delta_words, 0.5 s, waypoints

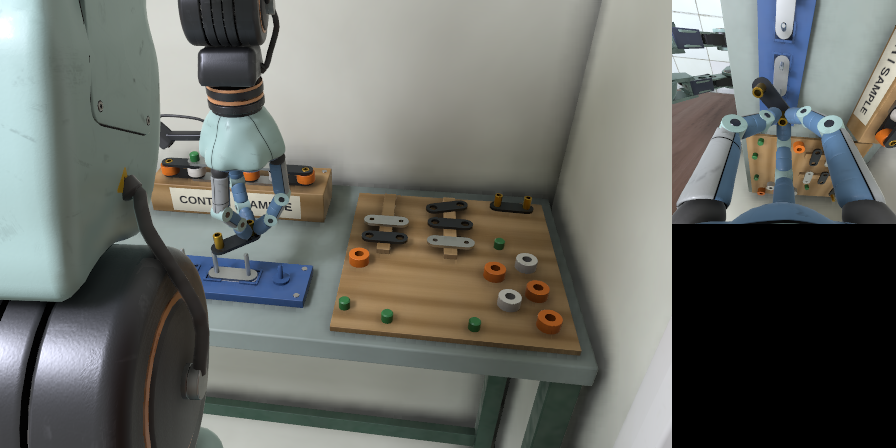R -108 385 562, 0 100 -1, 55 1 84, 4, tips 0 -12 147, 9 5 146, -8 4 146. Base. Camera 1326, -1 57 82, 100 1 0

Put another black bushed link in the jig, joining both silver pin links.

R left 37 down 6 cw 22 open 1t500516491i482489487m517486486 B500500500
